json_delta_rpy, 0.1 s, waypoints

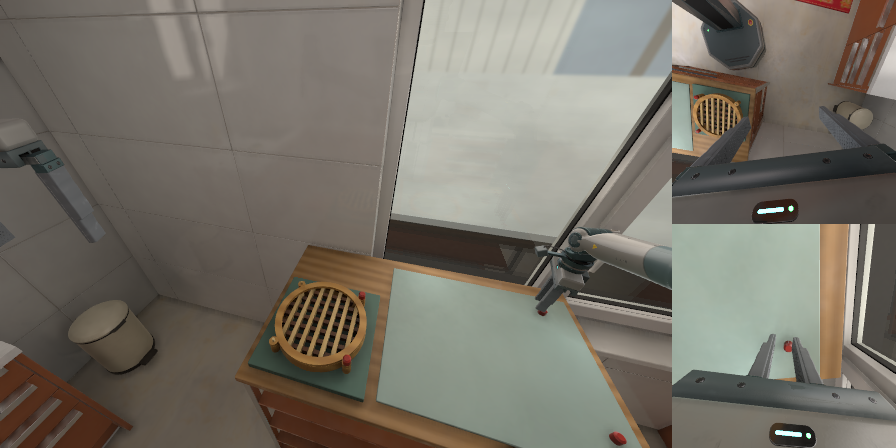R 586 -703 66, 0 1 -100, 82 -57 0, 31. L 474 424 500, 0 0 -100, 0 100 0, 128. Base. Camera 142 -7 741, 80 -6 -59, -7 -100 0

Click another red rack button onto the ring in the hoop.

{"right": {"position": {"x": -3.2, "y": -28.7, "z": -17.2}, "rotation": {"roll": -0.5, "pitch": 0.1, "yaw": -0.4}}, "left": {"position": {"x": 0.4, "y": -0.1, "z": -0.1}}, "base": {"forward": 0.5, "left": 0.1, "turn_left": 0.0}}
